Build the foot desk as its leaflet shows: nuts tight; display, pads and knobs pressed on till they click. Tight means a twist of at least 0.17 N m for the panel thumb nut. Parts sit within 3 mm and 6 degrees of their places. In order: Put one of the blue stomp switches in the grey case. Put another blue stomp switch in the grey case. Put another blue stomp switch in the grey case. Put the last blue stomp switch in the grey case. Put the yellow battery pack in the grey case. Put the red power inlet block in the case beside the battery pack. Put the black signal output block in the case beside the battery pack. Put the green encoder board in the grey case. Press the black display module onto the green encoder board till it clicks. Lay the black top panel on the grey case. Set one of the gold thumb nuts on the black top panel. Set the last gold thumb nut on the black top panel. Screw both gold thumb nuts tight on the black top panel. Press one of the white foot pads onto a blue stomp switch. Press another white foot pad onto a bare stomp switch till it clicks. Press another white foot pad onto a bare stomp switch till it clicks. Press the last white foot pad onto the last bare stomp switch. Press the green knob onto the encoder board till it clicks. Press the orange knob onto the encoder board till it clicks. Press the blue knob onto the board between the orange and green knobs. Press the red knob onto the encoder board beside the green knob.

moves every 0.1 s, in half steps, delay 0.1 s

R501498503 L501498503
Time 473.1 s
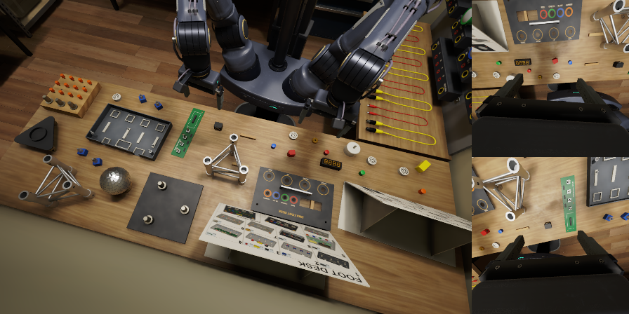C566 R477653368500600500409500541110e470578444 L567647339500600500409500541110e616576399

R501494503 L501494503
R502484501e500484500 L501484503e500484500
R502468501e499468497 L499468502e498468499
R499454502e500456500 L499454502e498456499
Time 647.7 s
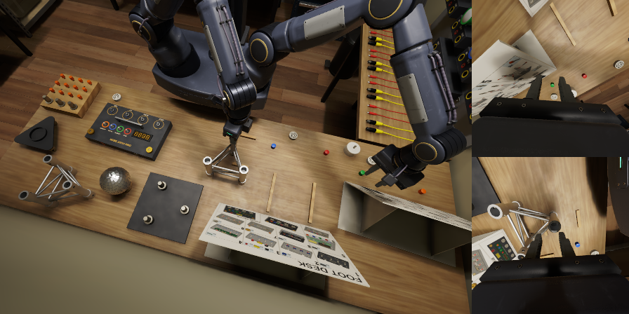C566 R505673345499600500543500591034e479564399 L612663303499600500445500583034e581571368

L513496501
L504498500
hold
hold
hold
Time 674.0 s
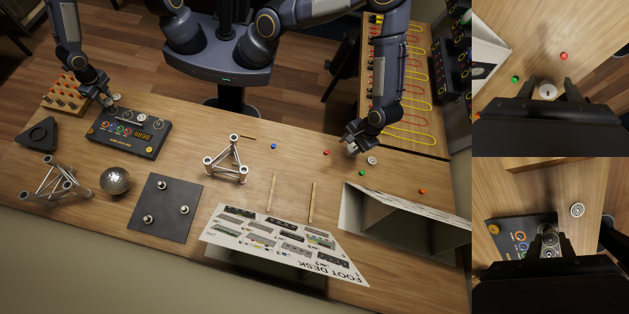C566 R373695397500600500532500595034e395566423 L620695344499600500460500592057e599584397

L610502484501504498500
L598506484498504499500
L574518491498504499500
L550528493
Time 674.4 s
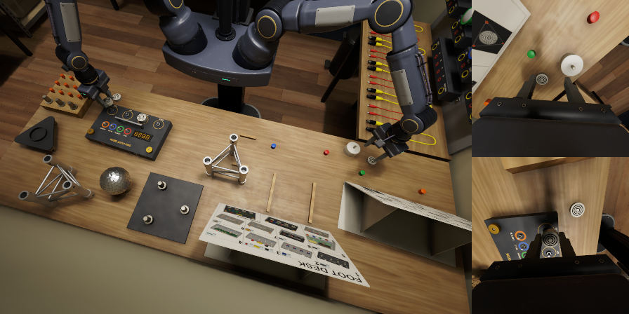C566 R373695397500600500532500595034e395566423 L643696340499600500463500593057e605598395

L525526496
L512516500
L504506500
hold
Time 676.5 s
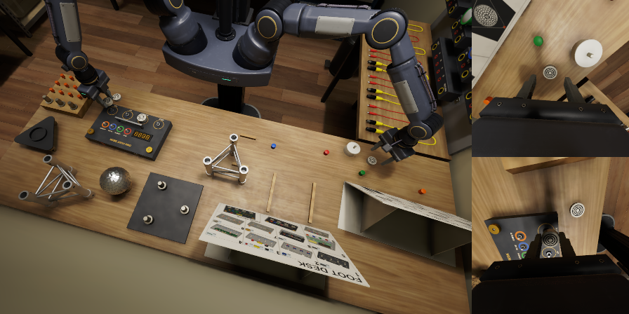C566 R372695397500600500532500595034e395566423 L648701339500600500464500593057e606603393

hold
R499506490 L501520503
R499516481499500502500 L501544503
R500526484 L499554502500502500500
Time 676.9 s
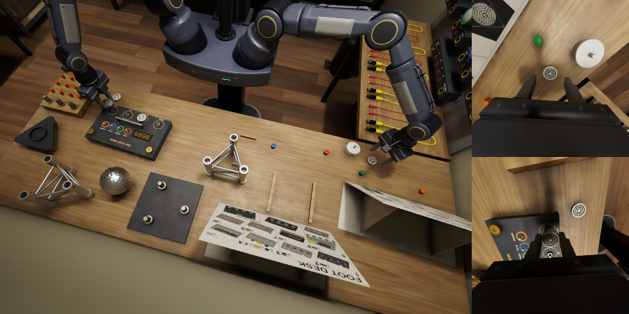C566 R372696396500600500532500595034e395566423 L648704340500600500464500593057e607604393

R500530496 L500546500
R499524502 L499532502
R499514502 L499520502
R499508502
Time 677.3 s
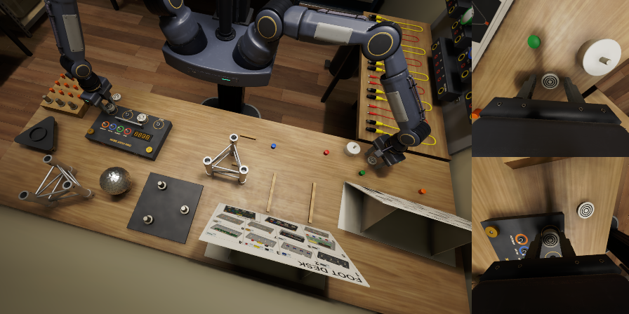C566 R372701394499600499532501595034e393571418 L648713339500600500465500594057e608611391

R499514502 L499500502
R499518502
R499520502
R499520502
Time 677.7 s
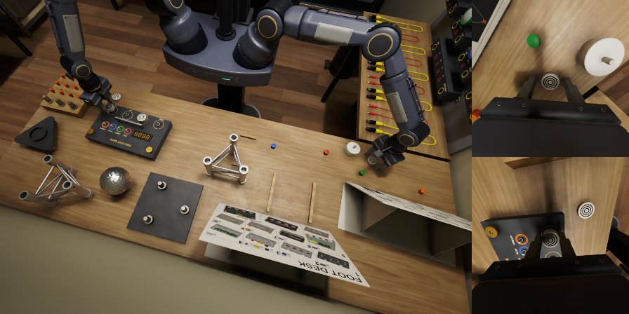C566 R372701394499600499532501595035e393571418 L648714340500600500465500594057e608612391

hold
hold
hold
R501506503 L499498502500500500460
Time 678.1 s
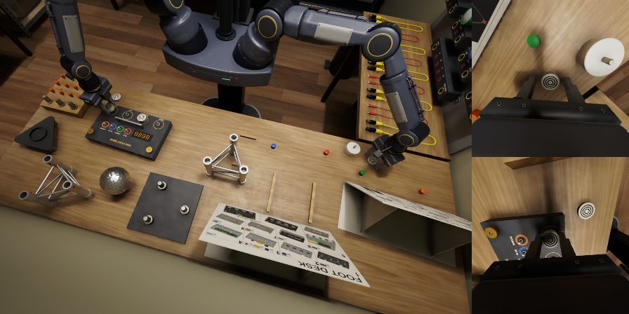C566 R372702394499600499532501595034e393571418 L648714340500600500465500594057e608612391

R501496503 L499498502500500500460
R501492503 L499498502500500500460
R501480503 L499496502500500500460
R501450503 L499496502500500500461
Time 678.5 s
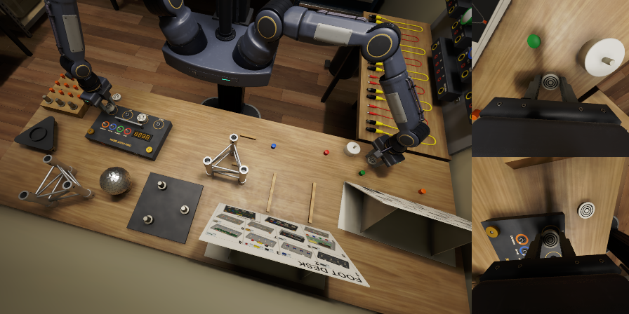C566 R372700394499600499532501595034e394570419 L648714339500600500465500594035e608612391

R499424502 L499498502
R499440502
hold
hold
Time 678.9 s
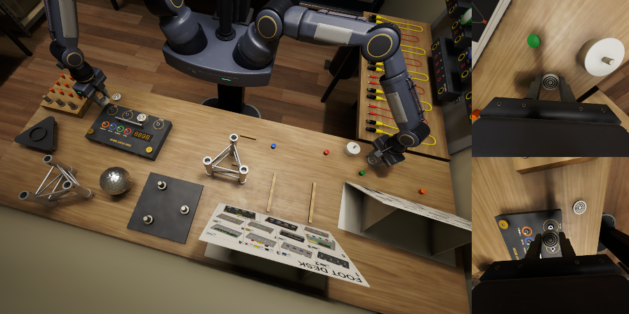C566 R373689394499600499532501595034e398563425 L648714339500600500465500594034e608612391

hold
R498500503
hold
hold
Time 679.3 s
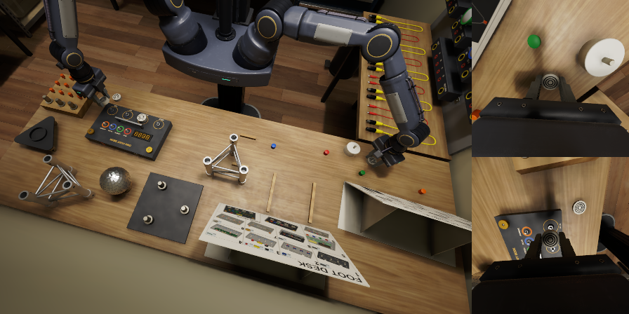C566 R372689394499600499532501595034e398563424 L648714339500600500465500594034e608612391

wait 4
R499508502508500518500
R499516502514500536500
R503522499510498531500
R500528500
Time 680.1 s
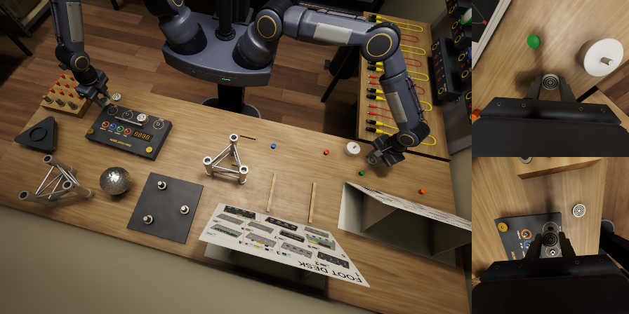C566 R373692394485599505531500595034e408564413 L648714339500600500465500594034e608612391

R497532505
R496532503500500500500
R499528502
R502526501
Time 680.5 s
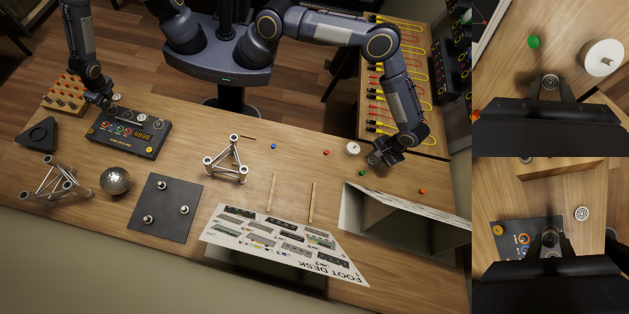C566 R372698394482598506531500595034e407569408 L648714339500600500465500594034e608612391

R501518503
R499512502
R499508502
R499506502
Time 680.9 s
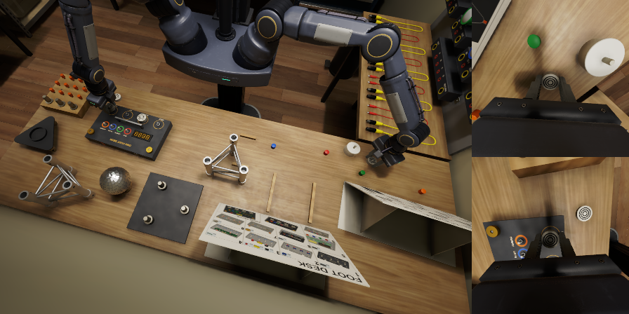C566 R373701394482598506531500595034e407571407 L648714339500600500465500594034e608612391

hold
hold
R499500502
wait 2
R498504503
R498506503
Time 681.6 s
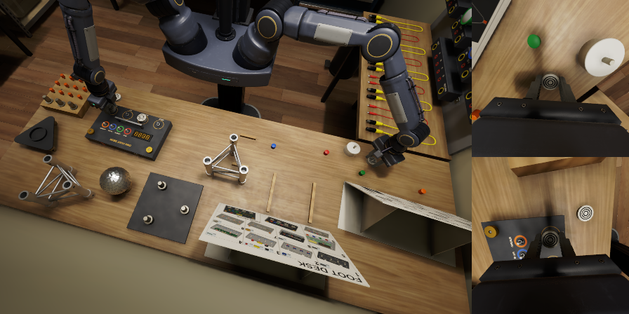C566 R373702394482598506531500595034e406572406 L648714339500600500465500594034e608612391

R499508502
R499506502
R499504502
hold
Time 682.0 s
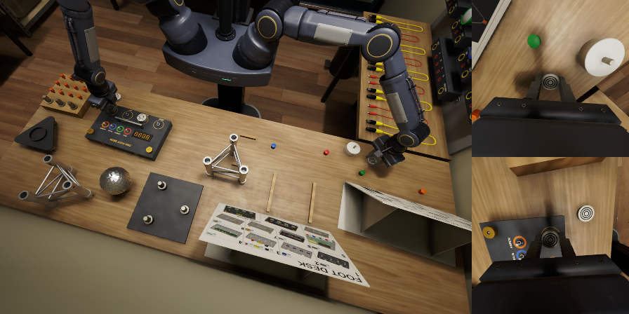C566 R373703394482598506531500595034e406573405 L648714339500600500465500594034e608612391

hold
R499510502
R499516502
R499518502
R499518502
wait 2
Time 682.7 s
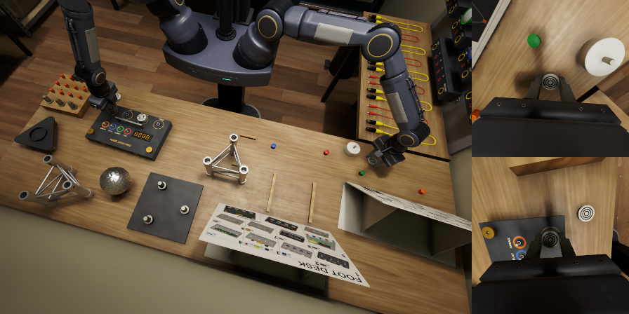C566 R373704394481598506531500595034e406573405 L648714339500600500465500594034e608612391

R499510502
R499500502
R499494502
R499490502
R499488502
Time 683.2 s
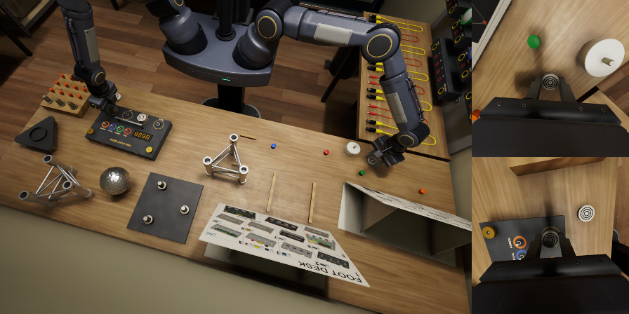C566 R373704394482598506531500595034e406573405 L648714339500600500465500594034e608612391

R499490502
hold
hold
R498504503
R498512503
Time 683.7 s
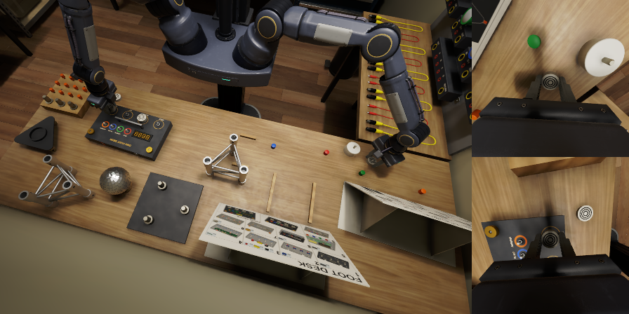C566 R373702394482598506531500595034e407572406 L648714339500600500465500594034e608612391

R499512502
hold
hold
hold
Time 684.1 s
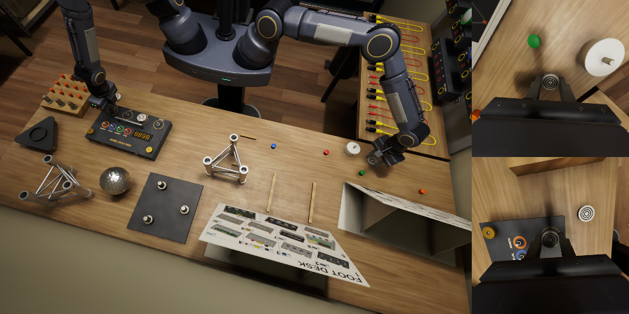C566 R372704394482598506531500595034e406573405 L648714339500600500465500594034e608612391

R499502502500500500510
hold
hold
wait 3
R499488502 L496484503e501490510
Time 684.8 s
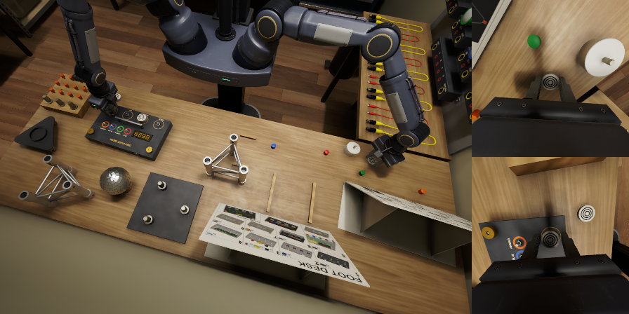C566 R372704394482598506531500595044e406573405 L648714339500600500465500594034e608612391

R499466502 L494460503
R497446510498492499500 L488430505
R495436520497480496500 L478406506
R495454534498462492500 L450406511
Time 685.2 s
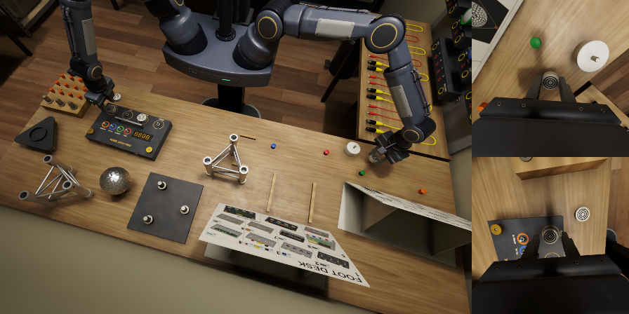C566 R372696395482598505527500596044e408568409 L646704340500600500465500594034e607606393

R494490547500446488500 L418432516500498500500
R491518557501436487500 L391460519
R492528560502434485500 L379480519500498500500
R494528556503436486500 L376490520499498502500
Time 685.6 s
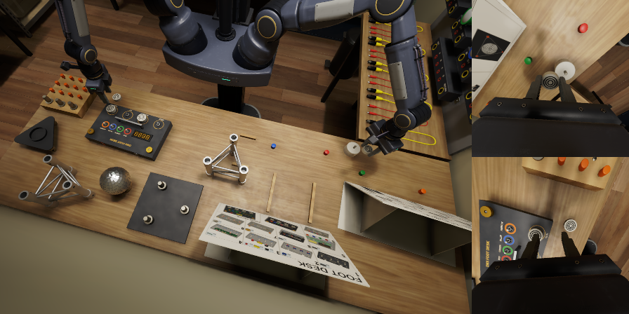C566 R371696406491600499483500598044e394564428 L626692343501600500464501593034e599583398

R494526552502440488500 L375494522
R495524545503450490500 L377494523
R496520539504460493500 L374494524502498501500
R497514526503472495500 L375494522
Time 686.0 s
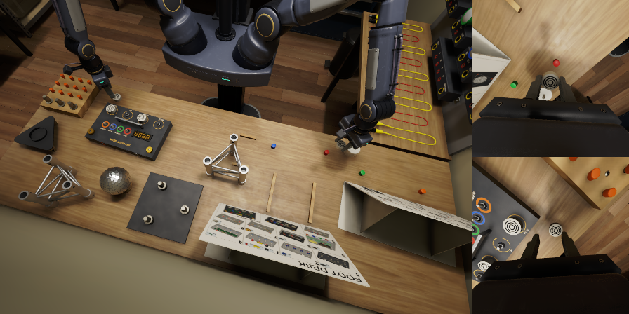C566 R370700414498600499451500587044e386567435 L603691347500600499463501593034e592575398

R498508515502484497500 L376496520500498500500
R500502509501492498500 L376494520
L376494520499498502500
L375494522e461482483
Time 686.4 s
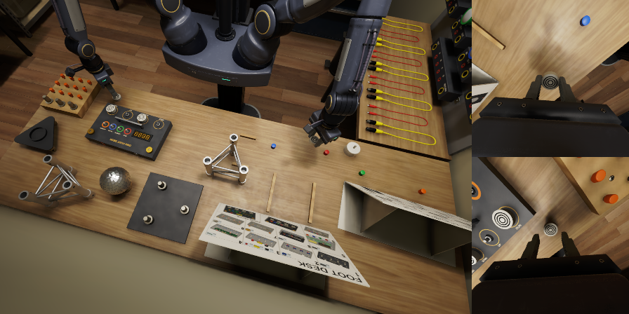C566 R370702417500600500441500581044e383569438 L574690352500600499461501592034e580566395

L378494521502498501500e461486480
L375494522
L378494521500498500500
L377494523
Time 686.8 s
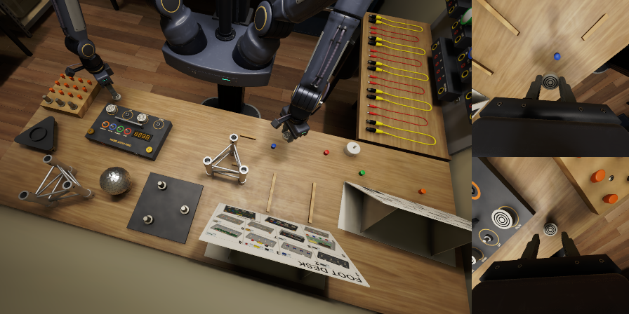C566 R370702417500600500441500581044e383569438 L548689356501600500461500592034e570563391

L373494523499498502500
L378496521
L375496522502498501500
L375494522502498501500
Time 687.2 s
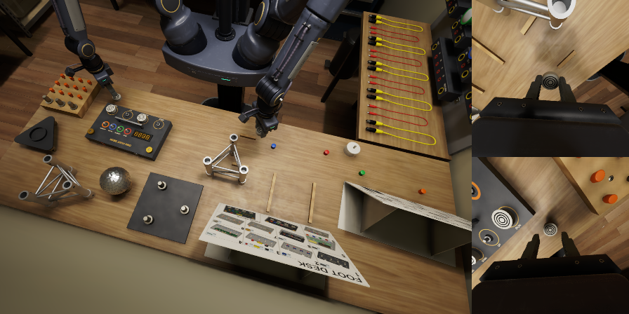C566 R370702417500600500441500581044e383569438 L522688361501600500460500591034e556562384

L376494520499498502500
L375494522499498502500
L378494521
L375494522500498500500e419516477
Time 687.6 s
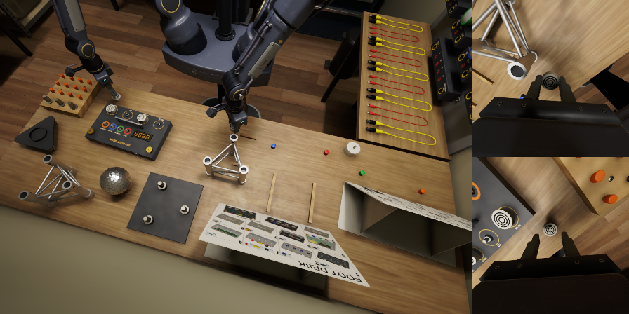C566 R370702417500600500441500581044e383569438 L500687364500600500458501591034e543563380

L378496521
L378496521499498502500
L378494521501498503500
L375492522
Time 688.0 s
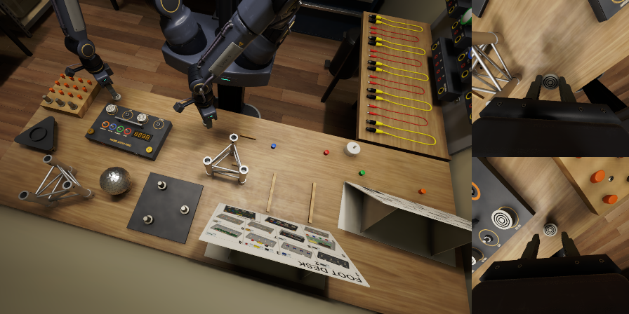C566 R370702417500600500441500581044e383569438 L471686369500600500457501590034e521568376

L378494521500498500500
L378494521
L378494521499498502500
L381494520
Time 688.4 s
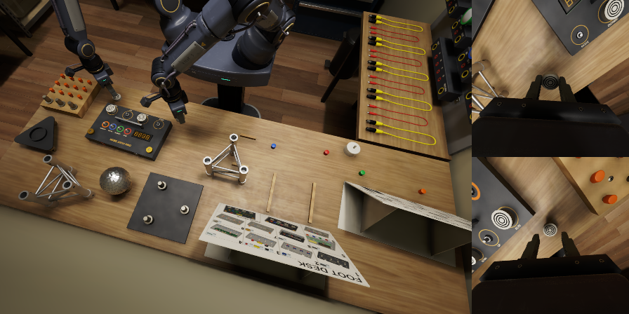C566 R370702417500600500441500581044e383569438 L445685374501600500456501590034e503574378

L393496518499498502500
L413504516e440542510
L440518510
L467526506
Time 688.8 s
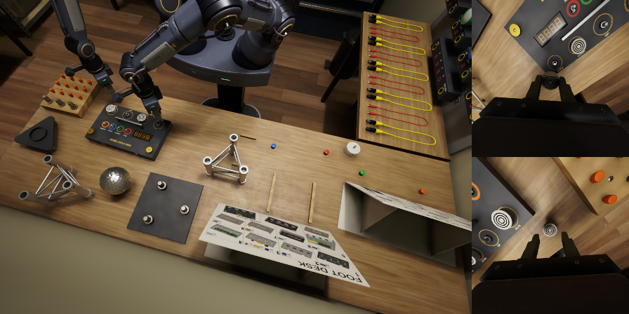C566 R370702417500600500441500581044e383569438 L426686377501600500455501589034e490583380

L485522503
L496512503
hold
hold
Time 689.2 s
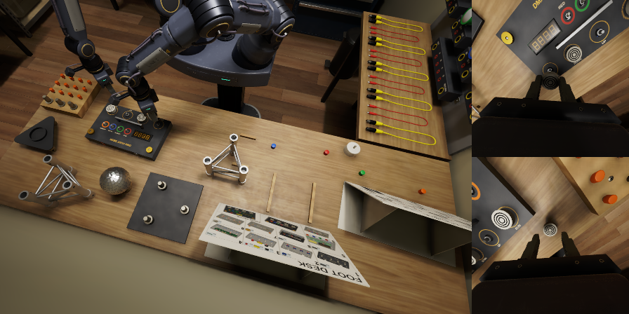C566 R370702417500600500441500581044e383569438 L424690377500600499455501589034e487585381

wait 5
R504498500 L504500500
hold
hold
R503498502
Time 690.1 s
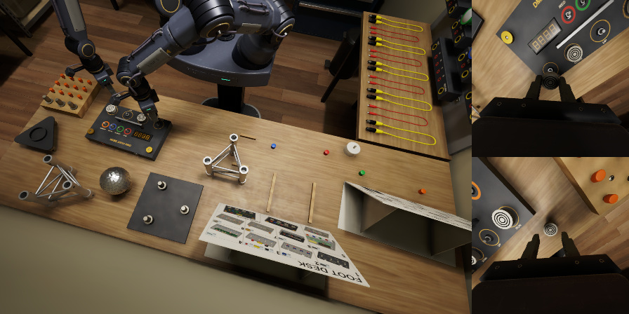C566 R370702417500600500441500581044e383569438 L424690377500600499455501589034e488585381

L503498502
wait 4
R502520501500500500512 L503514502
R500542500 L503528502502500501500
R499552502 L503536502
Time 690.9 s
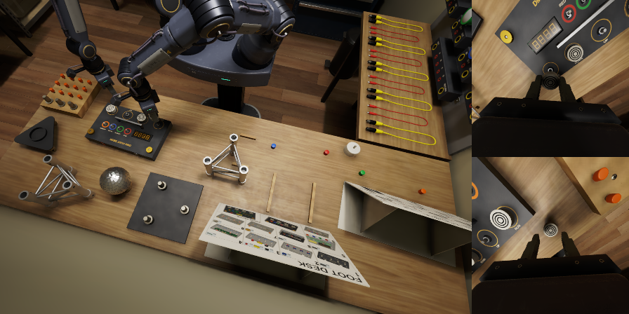C566 R370706417500600500441500581044e381572435 L424693377500600500455500589034e487587380

R500544500499500502500 L502534501
R502530501 L503530502
R502518501 L503526502
L502518501
